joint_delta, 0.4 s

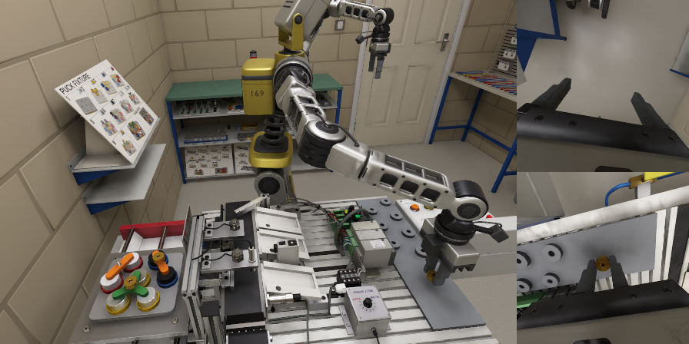R joints 56 80 -69 66 -90 77 -27, 374 -607 922, -1 0 -100, 19 -98 0, 25. L joints -32 134 43 108 -55 81 -137, 397 245 1162, 0 0 -100, 0 100 0, 110. Torso joints 477. Base. Camera 45 -1085 1485, -10 84 -53, 99 10 -4

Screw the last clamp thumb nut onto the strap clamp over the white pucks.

R569530549537473614335491 B500500500
